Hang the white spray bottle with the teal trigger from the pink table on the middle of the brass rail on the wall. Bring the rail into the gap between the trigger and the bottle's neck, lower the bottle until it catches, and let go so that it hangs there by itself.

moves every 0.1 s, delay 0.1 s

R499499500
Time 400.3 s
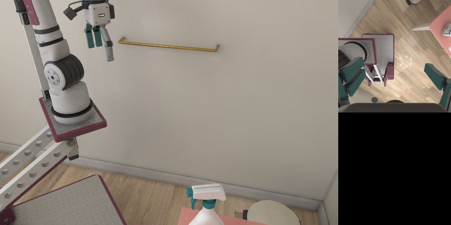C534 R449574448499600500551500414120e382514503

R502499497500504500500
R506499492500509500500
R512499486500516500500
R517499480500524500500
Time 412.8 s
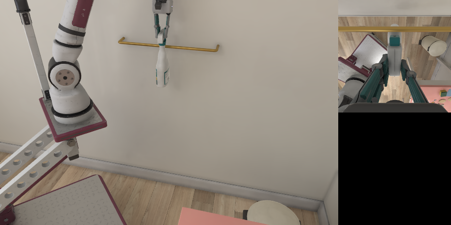C534 R492597566496599484597500475023e434521514

R502504510
R502507507
R500509504
R499511501
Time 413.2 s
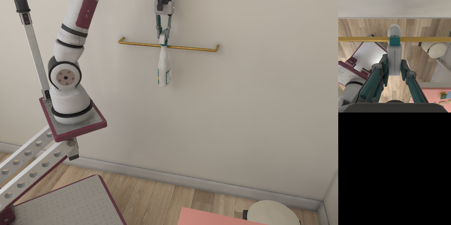C534 R494601572496599484597500475023e438523518

R499511500501500500500
R499511500502500499500
R499509500504500499500
R499507499505500499500
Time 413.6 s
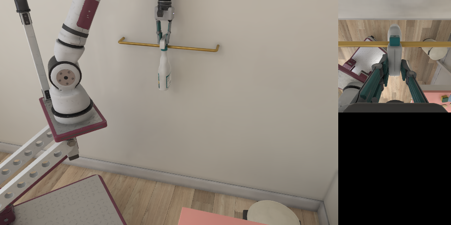C534 R494608572497599487597499475023e439523517

R500504499505500499500
R499503499504500499500
R499502499503500499500
R499501499503500499500
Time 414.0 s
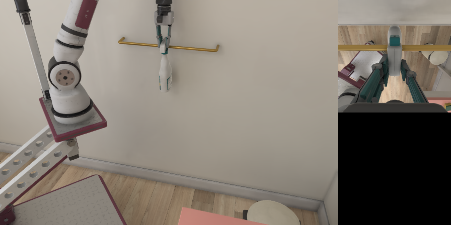C534 R494611572498600493597500475023e438522515

hold
R499498498
hold
hold
R499496499
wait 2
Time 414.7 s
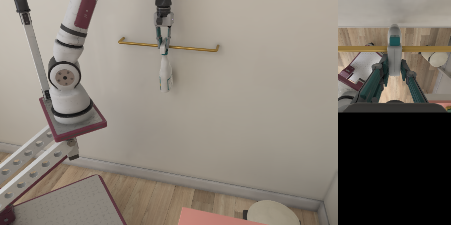C534 R494612573499600495597500475023e437522515

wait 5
R499498499500500500540
R499498499500500500540
R499498499500500500540
R499499499500500500540
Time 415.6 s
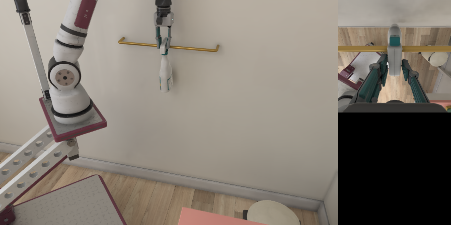C534 R494612572499600495597500475041e437522515

R499499499500500500519
hold
hold
hold
R499490499501500500500
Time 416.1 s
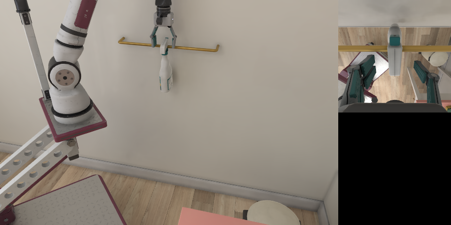C534 R493612572499600495597500475084e437522515

R499481497
R498469492
R497461487
R494462478
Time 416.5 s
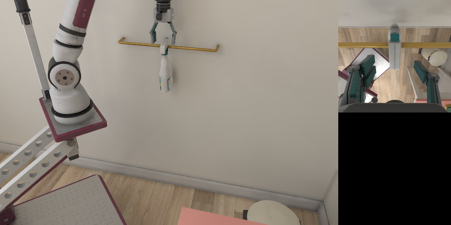C534 R493602570499600496597500475084e432520512

R492470472
R493480474
R494489481
R497495489
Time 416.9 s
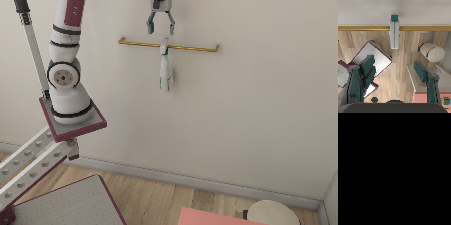C534 R490592560499600496597500475084e423516507

hold
hold
hold
R499498499500499500500
